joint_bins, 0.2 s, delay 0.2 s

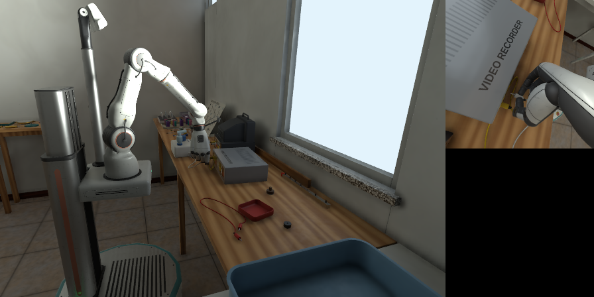R joints -27 13 122 -31 57 122, 495 182 837, 15 42 -89, -11 -89 -44, 0, tips 24 53 154, 26 79 156, 9 64 89, -14 61 79, -31 59 72. Torso joints 462. Base. Camera 240 -1221 1358, 23 93 -30, 97 -24 2

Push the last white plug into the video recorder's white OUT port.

130 131 124 129 130 125 0 128 128 128 128 128 128 128 128 128 128 128 128 128 128 128 128 128 128 128
